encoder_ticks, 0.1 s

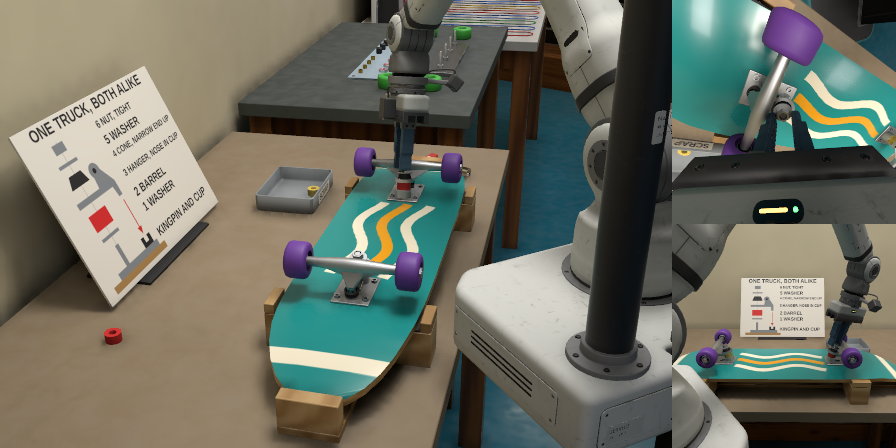R joints -2 37 101 13 54 94, 562 60 958, -20 17 -97, -96 15 22, 19. Torso joints 553. Base. Camera -651 718 1489, 83 -36 -43, -41 -91 -3
2021,2465,3198,2193,2663,3115,19,553,0,0,2048

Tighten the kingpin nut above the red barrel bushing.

2021,2464,3200,2193,2658,3110,28,553,0,0,2048
